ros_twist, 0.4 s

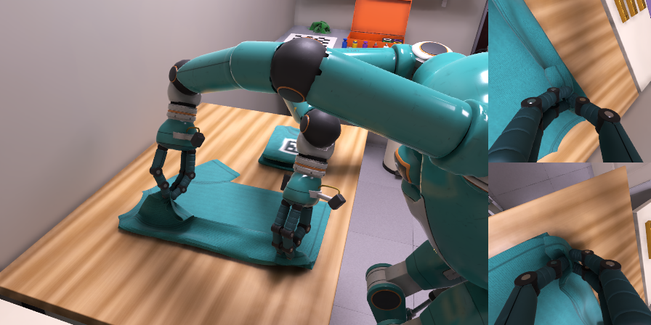R 395 215 43, 16 41 -90, 51 75 43, 0, tips 0 -9 145, 12 7 147, -12 7 146. L 650 135 92, 9 44 -89, 70 61 37, 0, tips 0 6 146, 12 -5 148, -12 -6 147. Base. Camera 403 811 572, 12 -86 -50, -99 -15 2

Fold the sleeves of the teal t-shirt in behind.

right_twist: {linear: {x: -0.003, y: -0.017, z: -0.006}, angular: {x: 0.22, y: 0.16, z: -0.46}}
right_gripper: {position: 0.000}
right_thumb: {thumb_x: 0.000, thumb_y: 0.000, thumb_z: 0.000}
right_index: {index_x: 0.000, index_y: 0.000, index_z: 0.000}
right_middle: {middle_x: 0.000, middle_y: 0.000, middle_z: 0.000}
left_twist: {linear: {x: -0.011, y: -0.059, z: -0.049}, angular: {x: 0.13, y: -0.03, z: 0.00}}
left_gripper: {position: 0.000}
left_thumb: {thumb_x: 0.000, thumb_y: 0.000, thumb_z: 0.000}
left_index: {index_x: 0.000, index_y: 0.000, index_z: 0.000}
left_middle: {middle_x: 0.000, middle_y: 0.000, middle_z: 0.000}
cmd_vel: {linear: {x: 0.000, y: 0.000}, angular: {z: 0.000}}
